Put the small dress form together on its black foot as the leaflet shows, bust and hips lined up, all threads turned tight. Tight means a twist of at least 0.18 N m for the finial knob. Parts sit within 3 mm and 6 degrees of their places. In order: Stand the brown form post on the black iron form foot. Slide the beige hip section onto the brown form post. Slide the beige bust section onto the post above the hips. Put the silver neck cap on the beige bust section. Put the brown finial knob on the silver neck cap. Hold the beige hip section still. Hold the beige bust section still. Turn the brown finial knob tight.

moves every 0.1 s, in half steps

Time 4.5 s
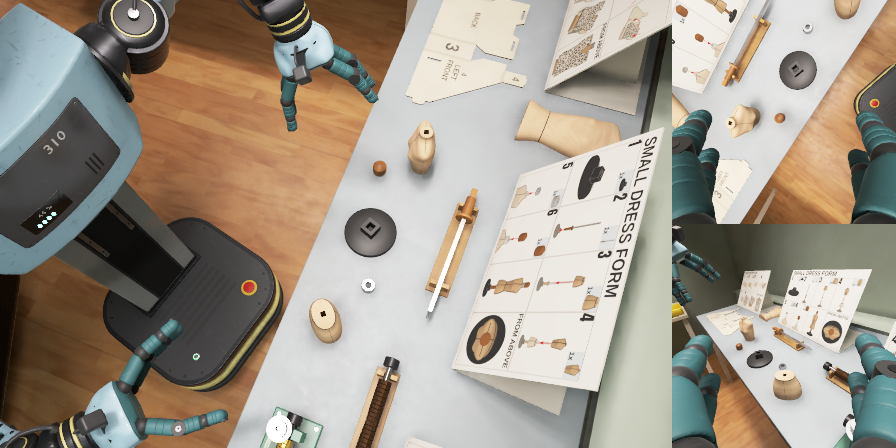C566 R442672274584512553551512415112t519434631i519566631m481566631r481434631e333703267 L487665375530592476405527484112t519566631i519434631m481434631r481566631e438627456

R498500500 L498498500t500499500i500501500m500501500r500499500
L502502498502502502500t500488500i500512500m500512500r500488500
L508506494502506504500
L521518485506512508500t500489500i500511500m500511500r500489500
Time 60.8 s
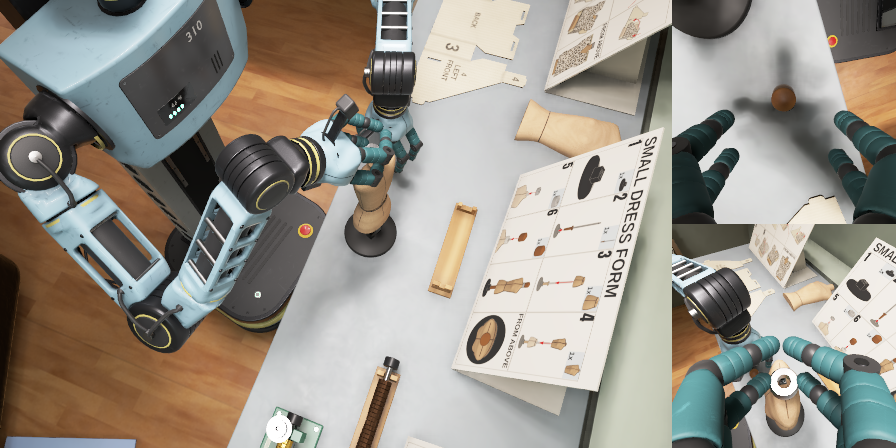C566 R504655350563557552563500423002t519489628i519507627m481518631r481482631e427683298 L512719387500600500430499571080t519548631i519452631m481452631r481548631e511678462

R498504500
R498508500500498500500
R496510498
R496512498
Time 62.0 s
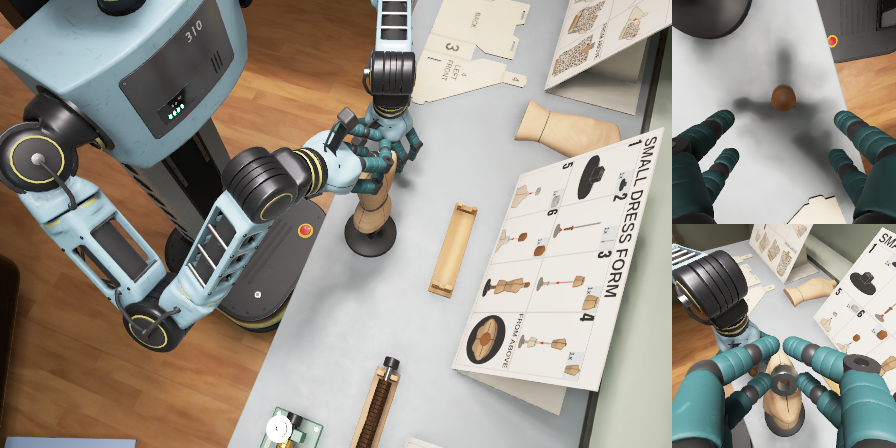C566 R504661350563557553564500423002t519489628i519507627m481518631r481482631e424686299 L512719387500600500430499571080t519548631i519452631m481452631r481548631e511678462

R496514502
R496512502
R498512500
R498512500
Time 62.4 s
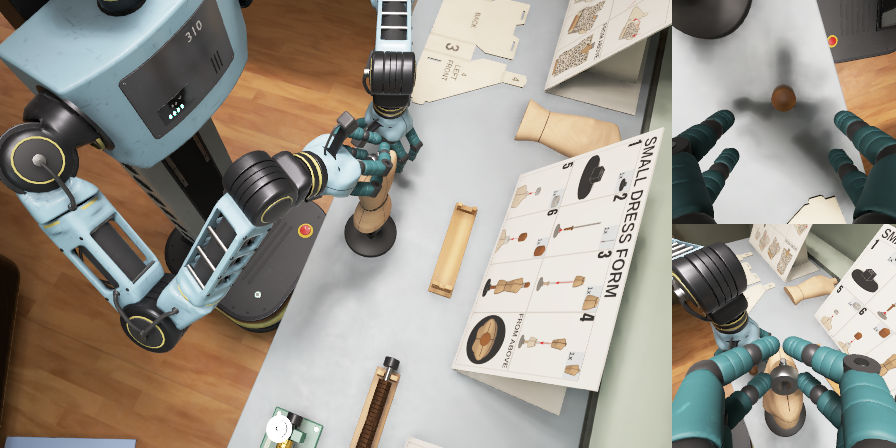C566 R504664350563557553564500423002t519489628i519507627m481518631r481482631e422687299 L512719387500600500430499571080t519548631i519452631m481452631r481548631e511678462

R498510500
hold
R500504502
R500502502
hold
R498498500
hold
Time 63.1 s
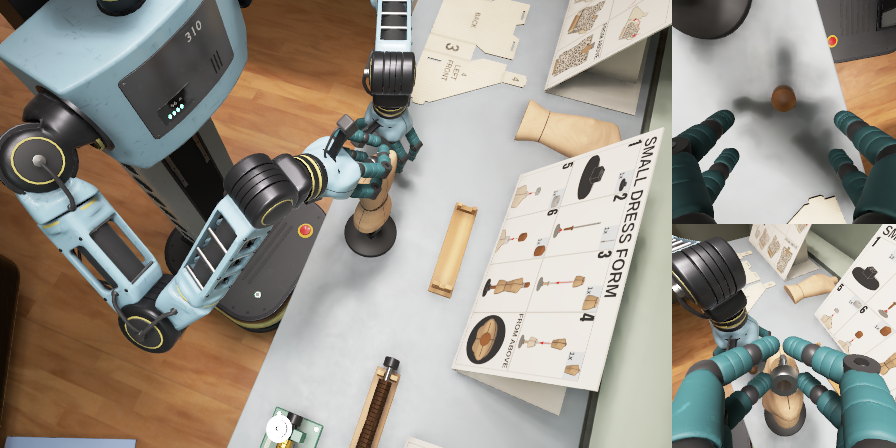C566 R504665350563558553564500423002t519489628i519507627m481518631r481482631e421688299 L512719387500600500430499571080t519548631i519452631m481452631r481548631e511678462

hold
R500500502
hold
hold
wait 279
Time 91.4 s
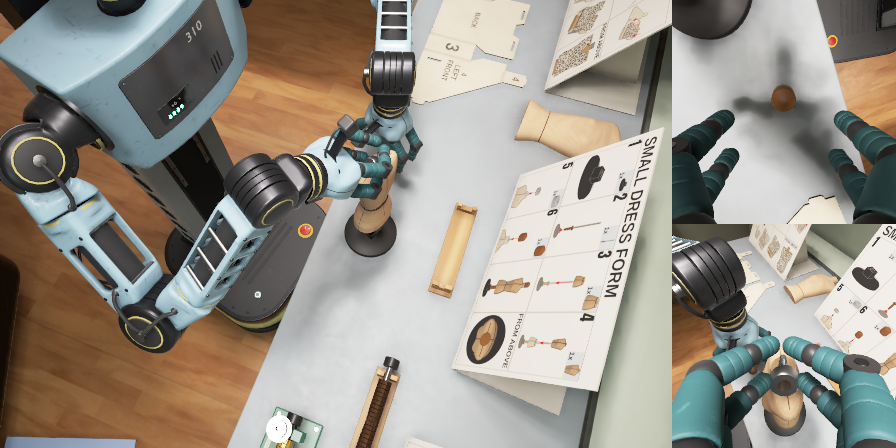C566 R504665350563558553564500423002t519489628i519507627m481518631r481482631e421688299 L512719387500600500430499571080t519548631i519452631m481452631r481548631e511678462

hold
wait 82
R496490500
R492480496
R488466493498500500500
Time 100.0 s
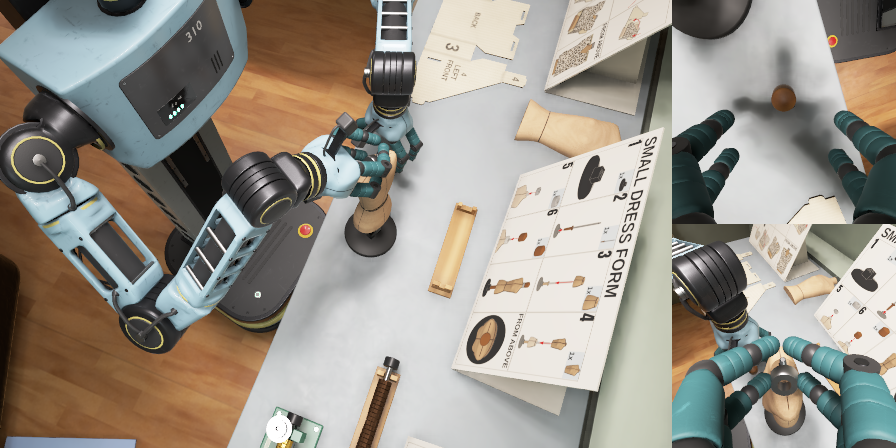C566 R504663350563558552564500423002t519489628i519507627m481518631r481482631e422687298 L512719387500600500430499571080t519548631i519452631m481452631r481548631e511678462

R485458491496500504500
R490460493487500515500
R496468500477500527500
R509476512466500540500e580392490
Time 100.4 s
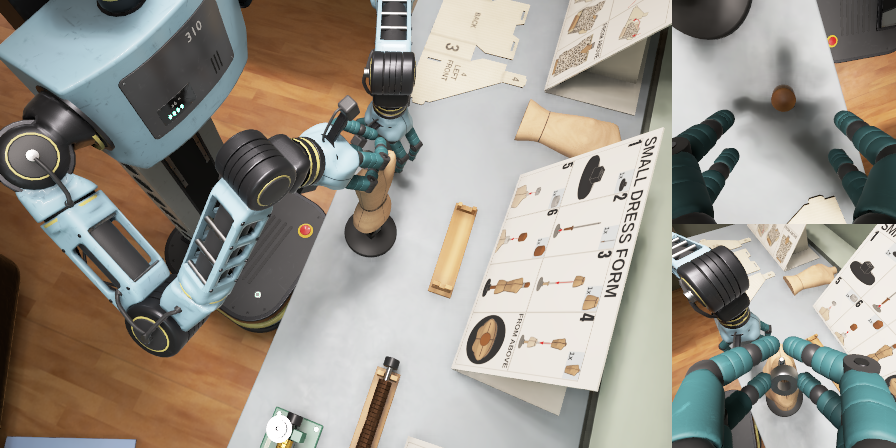C566 R502657348558565549564500423002t519489628i519507627m481518631r481482631e428680296 L512719387500600500430499571080t519548631i519452631m481452631r481548631e511678462

R519482521458500544500e586364495
R530484528458500542500e581358508
R532488530460500540500e569362522
R530490528460502544500e564356543
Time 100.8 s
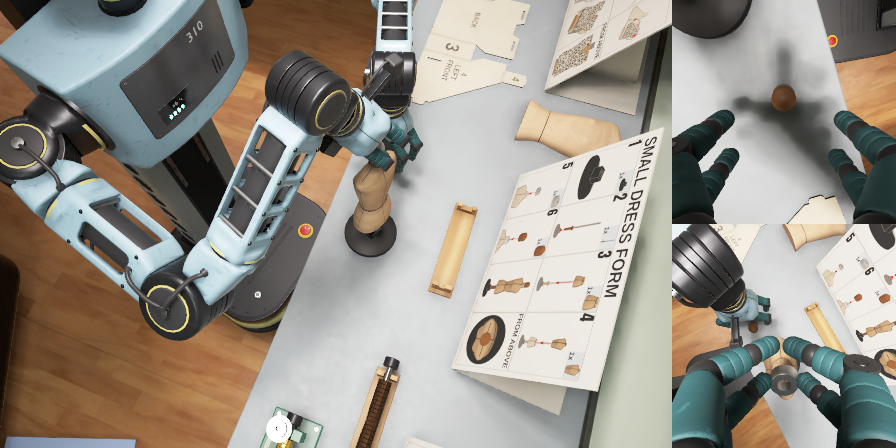C566 R507656352538588530565498424002t519489628i519507627m481518631r481482631e442657297 L512719387500600500430499571080t519548631i519452631m481452631r481548631e511678462

R523492525455502553500e558352563 Le500500496
R517494517455502555500e551360583
R513498511459502550500e539384590
R506504506470502538500e524424575
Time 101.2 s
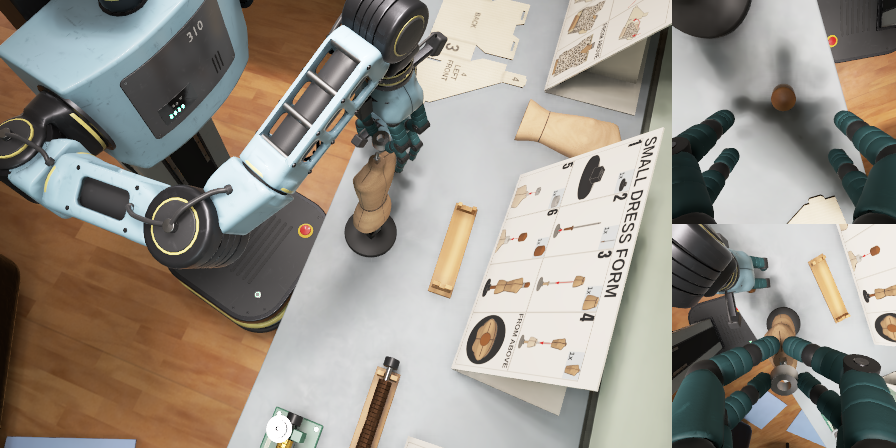C566 R510655355504600502564499424002t519489628i519507627m481518631r481482631e451633310 L512719387500600500430499571080t519548631i519452631m481452631r481548631e511678462

R500510502481502523500
R498518500e505484520
R496522498e500496500
R496518500500500500500e498496496
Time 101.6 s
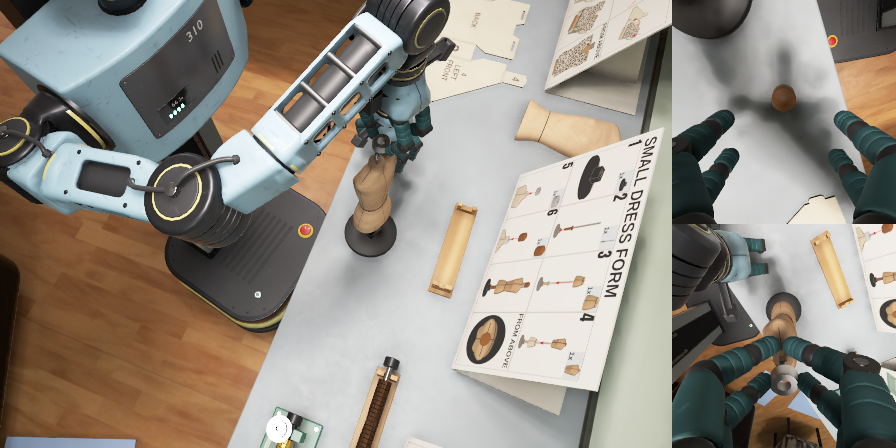C566 R510659355497600496564499423002t519489628i519507627m481518631r481482631e453627315 L512719387500600500430499571080t519548631i519452631m481452631r481548631e511678462

Re500500498
hold
hold
hold
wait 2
